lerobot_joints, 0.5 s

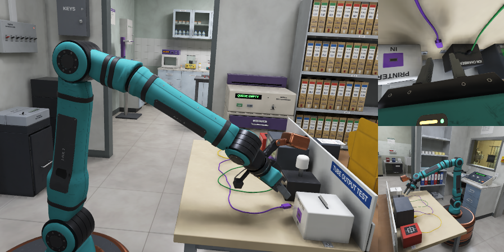R joints 9 2 115 47 32 -67, 775 -26 63, 65 29 -71, -41 91 0, 38. Camera 512 -887 484, -5 97 -26, 100 6 5
{"j1.pos": 9.1, "j2.pos": 2.1, "j3.pos": 115.0, "j4.pos": 47.3, "j5.pos": 31.8, "j6.pos": -67.3, "grip.pos": 34}

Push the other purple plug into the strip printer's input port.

{"j1.pos": 7.9, "j2.pos": 5.5, "j3.pos": 116.0, "j4.pos": 52.6, "j5.pos": 28.2, "j6.pos": -72.7, "grip.pos": 34}
